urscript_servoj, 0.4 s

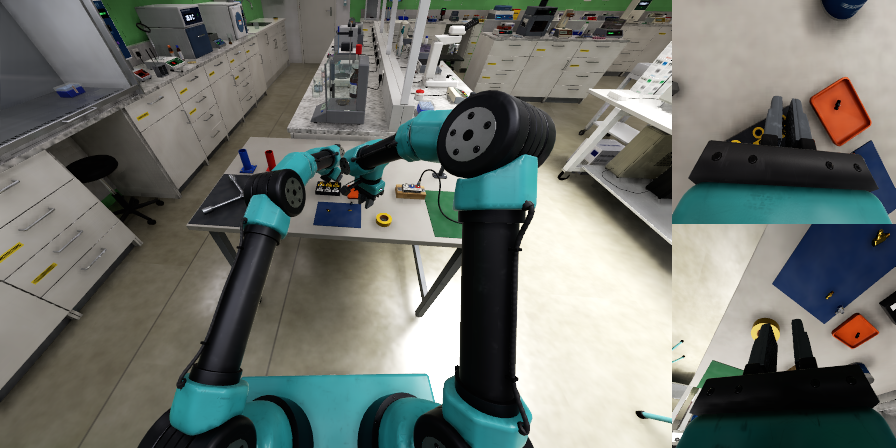R joints -17 42 95 -24 50 80, 658 -120 955, 1 3 -100, 73 68 3, 22. L joints -16 71 47 2 32 145, 898 -22 891, 47 -44 -76, -69 -72 -1, 9. Camera 49 -1 1500, 68 -1 -74, -2 -100 0
servoj([-0.2940, 0.7292, 1.6649, -0.4106, 0.8731, 1.4016]) # right
rq_move(196) # right
servoj([-0.2737, 1.2370, 0.8255, 0.0380, 0.5598, 2.5325]) # left
rq_move(231) # left

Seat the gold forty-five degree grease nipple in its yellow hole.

servoj([-0.2697, 1.2476, 0.8264, 0.0423, 0.5487, 2.5252]) # left
rq_move(255) # left
